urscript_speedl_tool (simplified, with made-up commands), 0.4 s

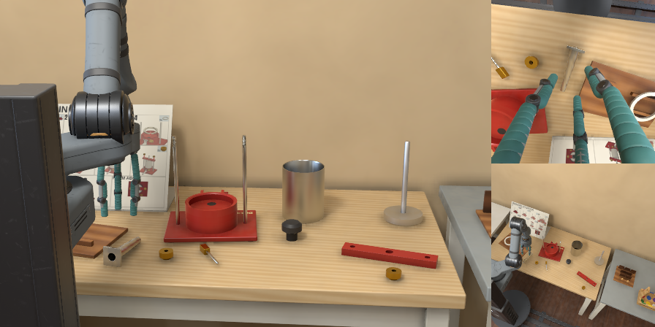R -304 607 1527, -4 99 -11, -74 -10 -66, 60. Base. Camera 723, 0 31 95, 100 1 0

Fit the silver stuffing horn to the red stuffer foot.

speedl(in_tool([0.002, -0.014, 0.065, 0.09, -0.04, 0.02]), a=5)
rq_move(135)
set_base([0.000, 0.000, 0.000])
